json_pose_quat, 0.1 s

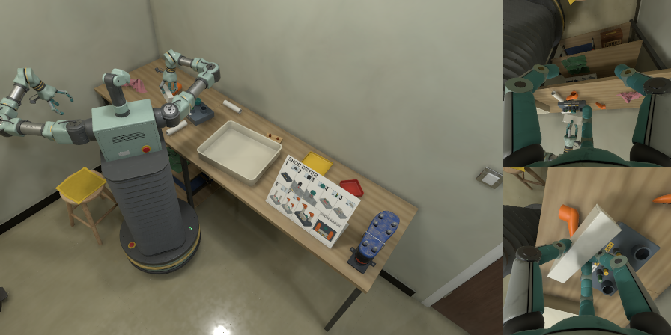R 494 -264 209, 6 20 -98, 36 -92 -16, 22, tips 0 -34 146, 0 8 145, -13 7 142. L 444 337 259, 8 -37 -93, 71 67 -20, 92, tips 0 54 147, 47 -27 147, -47 -27 147. Base. Camera -1269 -127 1429, 61 -26 -75, -34 -94 5
{"right": {"position": [0.494, -0.264, 0.209], "rotation": [0.093, -0.978, -0.179, -0.050], "gripper": 0.022, "thumb": [0.000, -0.034, 0.146], "index": [0.000, 0.008, 0.145], "middle": [-0.013, 0.007, 0.142]}, "left": {"position": [0.444, 0.337, 0.259], "rotation": [0.112, 0.374, 0.907, -0.158], "gripper": 0.092, "thumb": [0.000, 0.054, 0.147], "index": [0.047, -0.027, 0.147], "middle": [-0.047, -0.027, 0.147]}, "base": [0.000, 0.000, 0.000]}

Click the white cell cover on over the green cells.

{"right": {"position": [0.492, -0.328, 0.186], "rotation": [0.037, -0.973, -0.227, -0.017], "gripper": 0.007, "thumb": [0.000, 0.002, 0.128], "index": [-0.006, -0.021, 0.131], "middle": [-0.005, -0.011, 0.133]}}
